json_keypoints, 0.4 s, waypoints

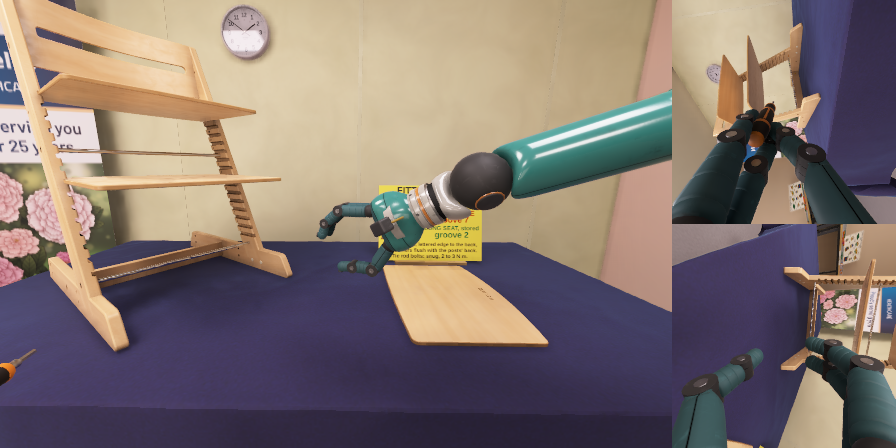R 485 -389 221, 83 25 -49, 47 15 87, 46, tips 0 -32 145, 12 31 147, -12 32 146. L 476 30 162, 85 -53 -2, 7 16 -98, 0, tips 0 -10 148, 12 -37 158, -12 -13 156. Base. Head -46 12. Camera 173 -67 355, 68 -70 -20, -72 -70 0
{"right": {"points": [385.0, -419.2, 280.4, 469.2, -393.9, 192.3, 500.4, -383.8, 249.8], "thumb": [0.0, -31.9, 145.4], "index": [11.5, 31.3, 146.7], "middle": [-11.5, 31.6, 146.3]}, "left": {"points": [374.1, 93.6, 164.4, 476.6, 31.6, 151.8, 475.1, 28.4, 171.5], "thumb": [0.0, -9.8, 147.6], "index": [11.5, -37.1, 157.5], "middle": [-11.5, -12.7, 156.4]}, "base": [0.0, 0.0, 0.000], "head": [-0.797, 0.204]}

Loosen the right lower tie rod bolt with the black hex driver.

{"right": {"points": [385.3, -418.7, 280.8, 469.5, -393.4, 192.7, 500.6, -383.3, 250.2], "thumb": [0.0, -31.6, 145.5], "index": [11.5, 31.1, 146.7], "middle": [-11.5, 31.3, 146.2]}, "left": {"points": [374.3, 94.1, 164.6, 476.8, 32.0, 152.1, 475.3, 28.8, 171.8], "thumb": [0.0, -44.9, 116.5], "index": [11.5, 25.0, 139.7], "middle": [-11.5, -8.7, 155.4]}, "base": [22.1, 47.0, -0.064], "head": [-0.795, 0.204]}
